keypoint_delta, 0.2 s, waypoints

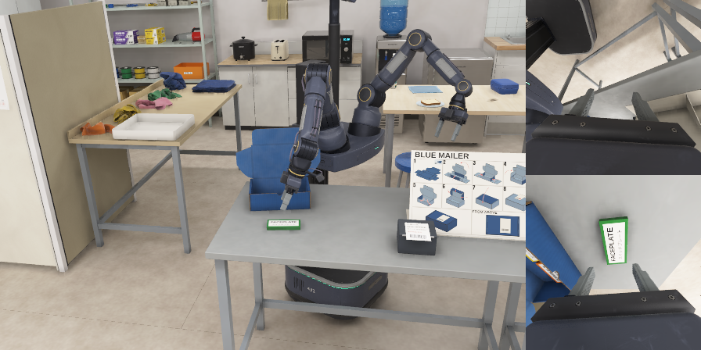R 41 814 1658, -37 93 3, -7 0 -100, 69. L 770 732 2081, -39 87 -31, 64 0 -77, 70. Base. Camera 912, -2 39 92, 100 5 0

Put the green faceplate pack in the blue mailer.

R499533491500501511499500485 L500500500
